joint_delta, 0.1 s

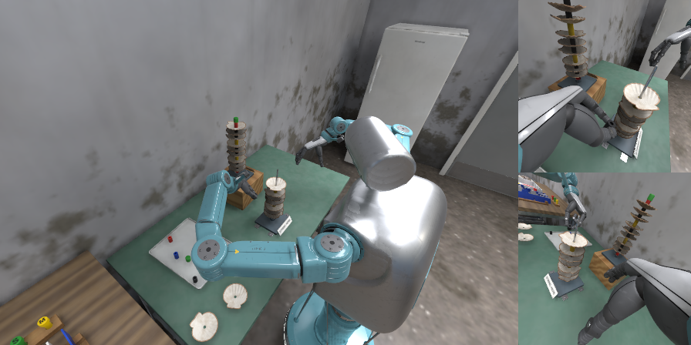R joints 105 81 -87 122 106 -57 11, 431 -253 267, -17 25 -95, 83 55 0, 96, tips 15 -13 123, 24 106 124, 7 106 125. L joints 91 45 -78 96 112 -60 26, 491 82 246, -51 -45 -73, -79 58 20, 4, tips 15 -33 124, 16 -60 125, 7 -45 63. Torso joints 248. Base. Camera 5 625 930, 51 -60 -61, -74 -67 4

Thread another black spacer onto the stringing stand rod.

R499500500500500501499500t500500500i500500500m500500500 L489456526422606473418496t501488496i502513496m500500500
